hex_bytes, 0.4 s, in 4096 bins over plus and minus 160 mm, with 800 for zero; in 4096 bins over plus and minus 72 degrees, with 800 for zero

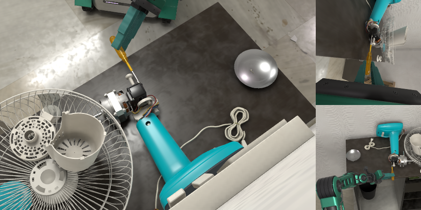R -108 848 487, -50 48 -72, -44 -86 -27, 17. Camera 901, 0 94 35, 100 0 0

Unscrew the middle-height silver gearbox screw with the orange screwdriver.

8087E27FC59F80A6EEFFF
